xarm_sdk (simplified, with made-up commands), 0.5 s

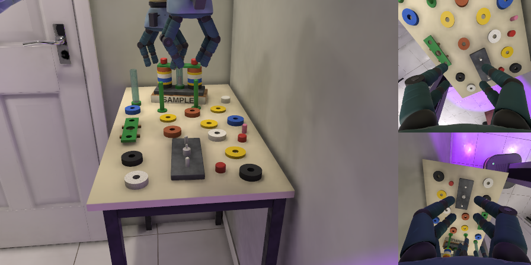R 505 -13 281, 0 0 -100, -100 6 0, 32, tips 19 -25 131, 19 24 131, -19 24 131, -19 -24 131. L 492 190 231, 0 0 -100, 74 -67 0, 58, tips 19 37 131, 19 -37 131, -19 -37 131, -19 37 131. Base. Camera 328 -617 424, 28 85 -44, 95 -31 0
right.set_servo_cartesian([504.7, -12.9, 281.4, 179.9, -0.2, -93.3])
right.set_gripper_position(247)
right.move_thumb(18.6, -24.5, 131.1)
right.move_index(18.6, 24.1, 130.8)
right.move_middle(-18.6, 24.1, 130.8)
right.move_ring(-18.6, -24.1, 130.8)
left.set_servo_cartesian([492.4, 190.3, 231.4, -179.9, 0.2, 48.0])
left.set_gripper_position(442)
left.move_thumb(18.6, 37.4, 131.0)
left.move_index(18.6, -37.0, 131.3)
left.move_middle(-18.6, -37.0, 131.3)
left.move_ring(-18.6, 37.0, 131.3)
base.move(0.0, 0.0, 0.0)

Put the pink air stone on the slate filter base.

right.set_servo_cartesian([501.0, -17.8, 265.9, 179.7, -0.2, -69.7])
right.set_gripper_position(248)
right.move_thumb(18.6, -24.8, 131.1)
right.move_index(18.6, 24.5, 130.9)
right.move_middle(-18.6, 24.6, 130.9)
right.move_ring(-18.6, -24.5, 130.9)
left.set_servo_cartesian([492.5, 190.4, 231.6, -179.9, 0.2, 48.0])
left.set_gripper_position(447)
left.move_thumb(18.6, 37.6, 131.0)
left.move_index(18.6, -37.4, 131.3)
left.move_middle(-18.6, -37.3, 131.3)
left.move_ring(-18.6, 37.4, 131.3)
